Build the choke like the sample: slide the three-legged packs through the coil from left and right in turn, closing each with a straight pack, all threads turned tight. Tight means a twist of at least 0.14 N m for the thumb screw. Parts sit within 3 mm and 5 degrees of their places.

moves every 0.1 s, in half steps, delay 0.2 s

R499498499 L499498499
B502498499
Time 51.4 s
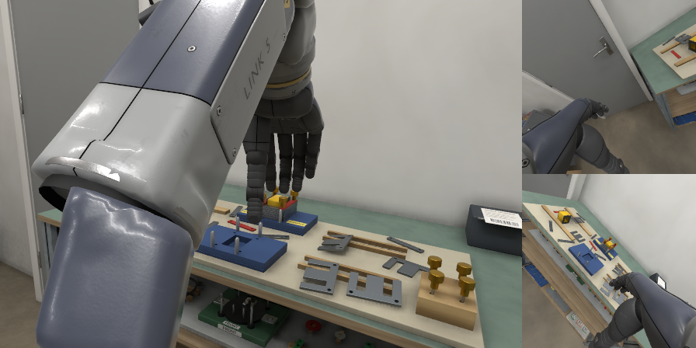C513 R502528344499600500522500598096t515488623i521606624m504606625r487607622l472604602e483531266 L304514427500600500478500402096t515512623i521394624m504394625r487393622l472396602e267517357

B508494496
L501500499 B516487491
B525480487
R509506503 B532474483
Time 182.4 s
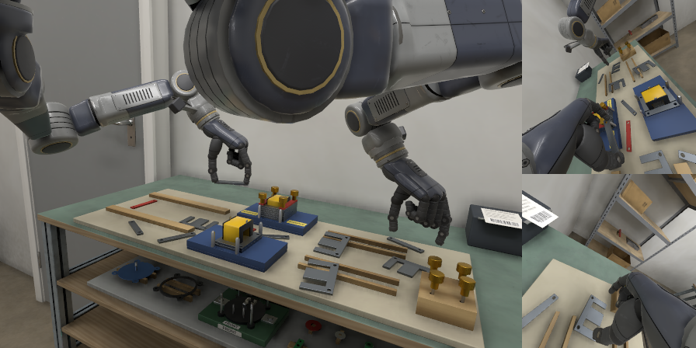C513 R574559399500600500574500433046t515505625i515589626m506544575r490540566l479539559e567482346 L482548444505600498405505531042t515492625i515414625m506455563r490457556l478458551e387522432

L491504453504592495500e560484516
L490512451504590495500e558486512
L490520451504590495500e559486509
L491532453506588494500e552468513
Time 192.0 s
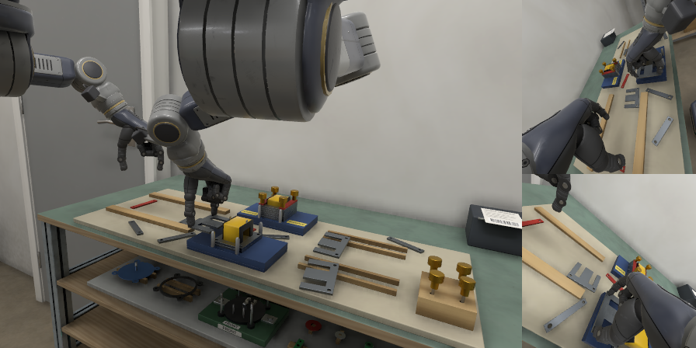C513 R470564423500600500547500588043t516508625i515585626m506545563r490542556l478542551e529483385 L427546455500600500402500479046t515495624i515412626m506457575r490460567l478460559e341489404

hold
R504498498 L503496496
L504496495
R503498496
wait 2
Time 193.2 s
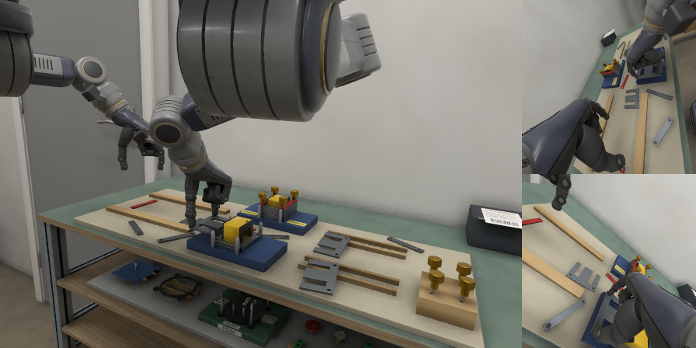C513 R471565423500600500547500588043t516508625i515585626m506545563r490542556l478542551e529483385 L427545455500600500402500479046t515495624i515412626m506457575r490460567l478460559e341488404

R519500488
R520498487
R519498488
R519498488e510492493
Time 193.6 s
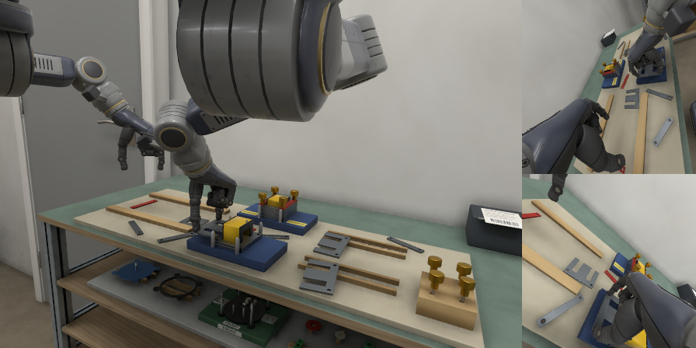C513 R474566421501600499546500589043t516508625i515585626m506545563r490542556l478542551e532484384 L427545455500600500402500479046t515495624i515412626m506457575r490460567l478460559e341488404

R517498489e510490493
R517500489
R519500488
R515500490
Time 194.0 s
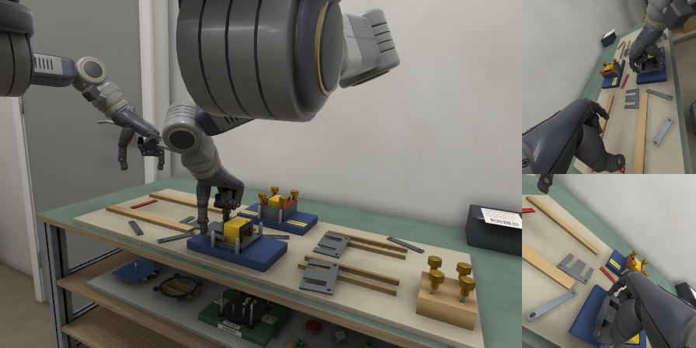C513 R478566419501600499546500589043t516508625i515585626m506545563r490542556l478542551e535482382 L427545455500600500402500479046t515495624i515412626m506457575r490460567l478460559e341489404

R508500494r500501500
R503500496t500514499i501486499m500500503r500500502l500499501
Rt500504500i501496500m500499506r500498506l501498505
Rt499498500i500503500m500499510r500498505l500499506
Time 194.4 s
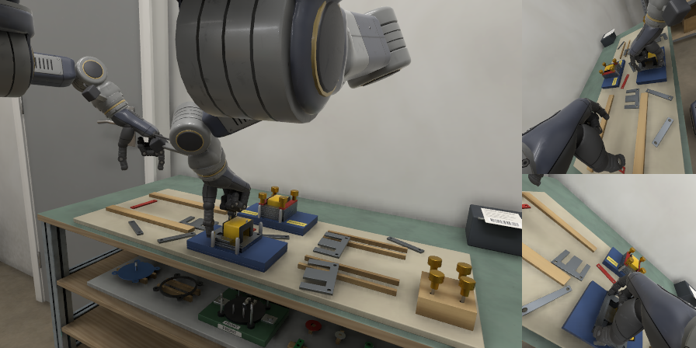C513 R481566417501600499546500589043t516508625i515585626m506545563r490542556l478542551e538482381 L427545455500600500402500479046t515495624i515412626m506457575r490460567l478460559e341489404

Rt499496500i500504500m500499508r500499507l501498507
Rm500500505
Rt500498500r500499503
Rr500500502
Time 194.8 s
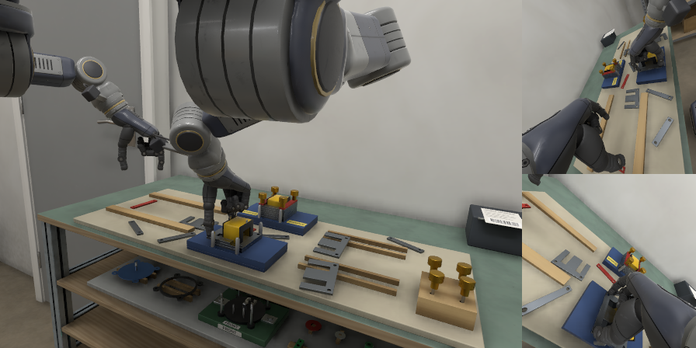C513 R481567417501600499546500589044t515506625i515587626m506543572r490540562l478540557e538482381 L427545455500600500402500479046t515495624i515412626m506457575r490460567l478460559e341489404

Rr500500501
R501498497
R497496499499500498500
R488496504494500489500
R481500508489502479500
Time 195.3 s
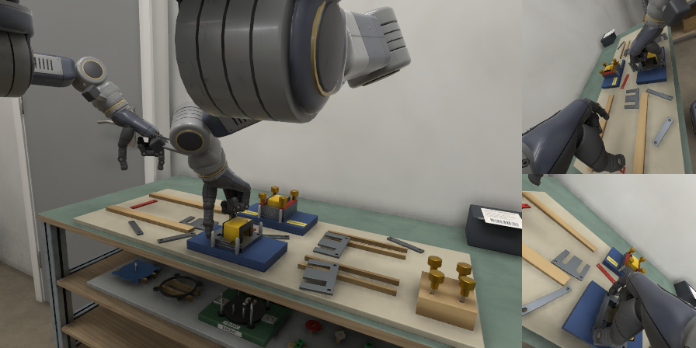C513 R481566417501600499546500589047t515504625i515589626m506544574r490540566l479539559e538482381 L427545455500600500402500479046t515495624i515412626m506457575r490460567l478460559e341489404

R478500509486502473500e427498534
R477500508487500475500t500502500i500497500
R487502505493500483500t500503500i500496500
R499506498t500503500i500496500
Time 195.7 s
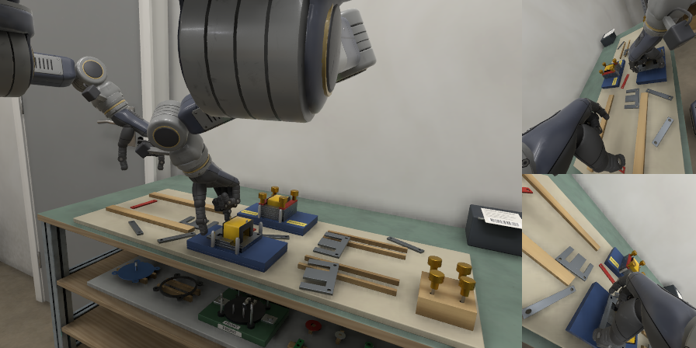C513 R477566419517598490547501588047t515504625i515589626m506544574r490540566l479539559e527482386 L427545455500600500402500479046t515495624i515412626m506457575r490460567l478460559e341489404

R503506496500500500500t500503500i500496500
R503504496t500503500i500496500
R504502495t500503500
R508500494t500503500
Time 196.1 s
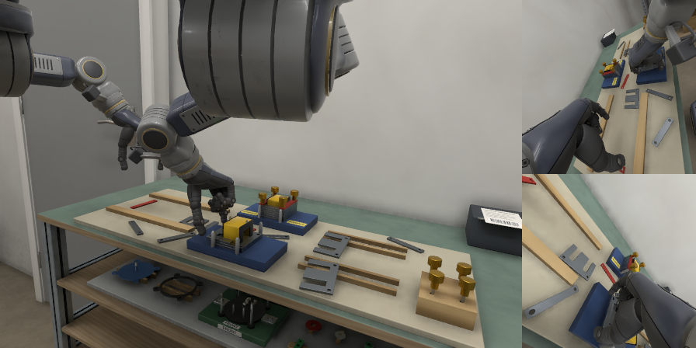C513 R476567420522597488547500588041t515508625i515584626m506544574r490540566l479539559e522483388 L427545455500600500402500479046t515495624i515412626m506457575r490460567l478460559e341488405

R510500493t500499500i500499500
R510498493t500505500i500493500m500500499r500500499l500501499
R510498493t501511499i501487499m500500497r500500497l500500498
R510498493t501515498i501486498l501500497
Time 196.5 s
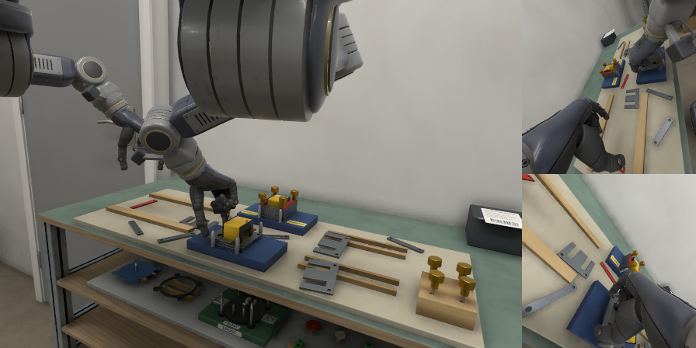C513 R478568419521597488547500588038t515510625i515581626m506544574r490540566l479539559e523483388 L427545455500600500402500479046t515495624i515412626m506457575r490460567l478460559e341488404

R510500493t500509499i500495499m500500497r500500497l501501497
R511500494t500501500i500503500m500500497r500500497l501501497
R508498494t499494501i499508501m500500497r500500497
R504498495i499507501m500500497l500500498
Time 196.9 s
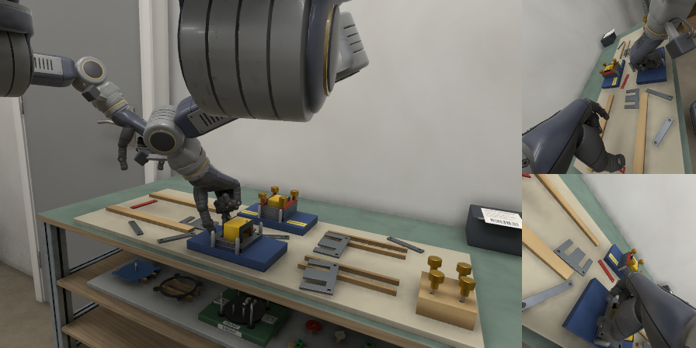C513 R480568418521597488547500588018t516523623i516569624m506544570r490540562l479540556e525482387 L427545455500600500402500479046t515495624i515412626m506457575r490460567l478460559e341488404

Rt499495500i499505500r500501499
Rt500496500i500504500m500501500l500501500
R499496498t500495500i500505500m500500502r500501501l500500501
R494492501501500502500t500492500i500508500m500500505r500500502l500499504
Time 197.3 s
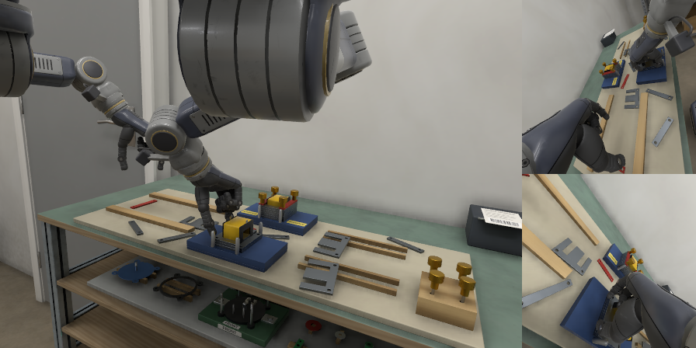C513 R480568417521597488547500588028t515517624i515576625m506544567r490541560l479540554e526482387 L427545455500600500402500479046t515495624i515412626m506457575r490460567l478460559e341489404

R492482502504500507500t500491500i500509500m500500506l500499504e503484496
R492472502507500512500t500493500i500507500m500500505r500500502l500499504
R499458498509500518500r500500502l500500502
R504452495511500521500t500498500
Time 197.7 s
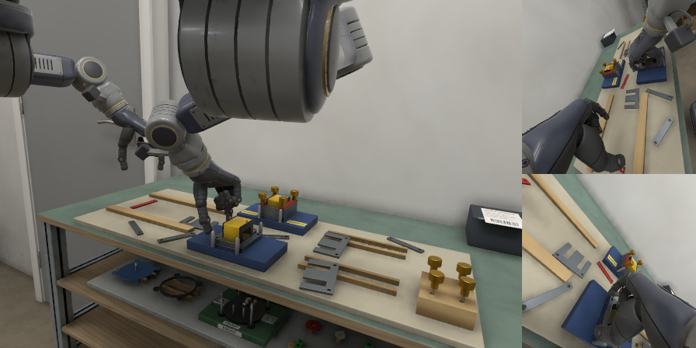C513 R479565418518598490547500588042t515508624i515586625m506544573r490541562l479539558e526481386 L427545455500600500402500479046t515495624i515412626m506457575r490460567l478460559e341489404

R510456493510500519500r500500502
R510464493507500514500
R506476494505500509500r500500502e525484482
R503486496503500505500
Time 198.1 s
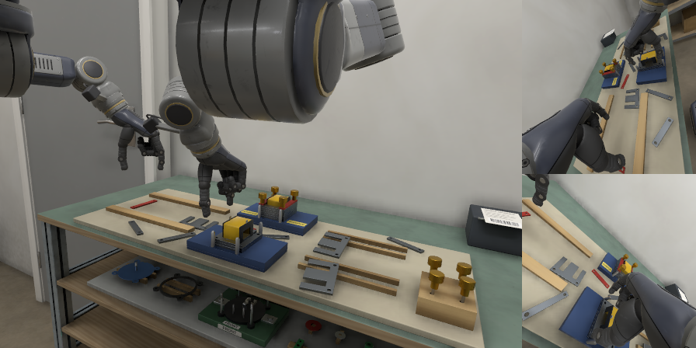C513 R480556418504600498547500588046t515505624i515588625m506544574r490541564l478539559e535476381 L427545455500600500402500479046t515495624i515412626m506457575r490460567l478460559e341489404

hold
R501498497501500502500
hold
hold
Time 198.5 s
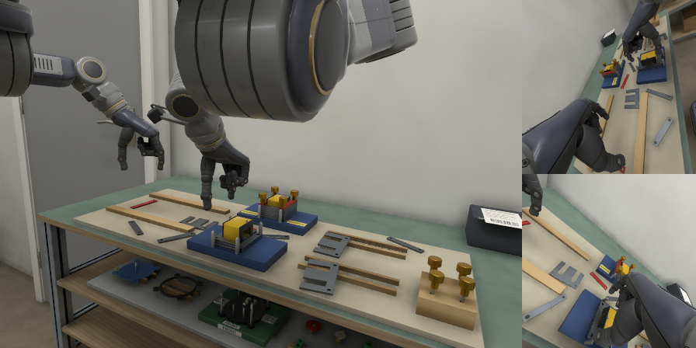C513 R480553418500600499547500588046t515505624i515588625m506544574r490541566l478539559e539474378 L427545455500600500402500479046t515495624i515412626m506457575r490460567l478460559e341489404

Re504514500
Re512540501
Re516564501
Re515570499
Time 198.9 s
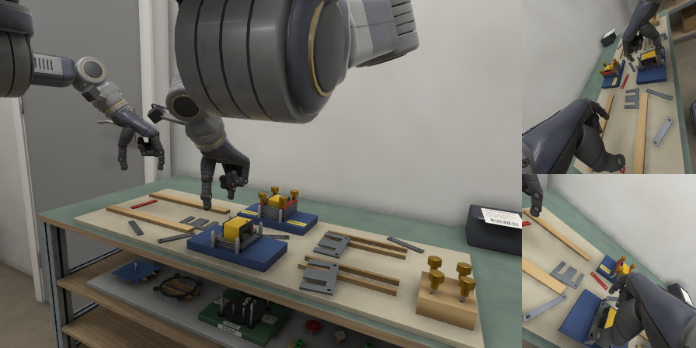C513 R480553418500600500547500588046t515505624i515588625m506544574r490541566l478539559e539475378 L427545455500600500402500479046t515495624i515412626m506457575r490460567l478460559e341489404

Re516572496
Re512572493
R504498498502498499500e507558492 L500500496500502500500
R507498496502490499500 L503502492500510500500
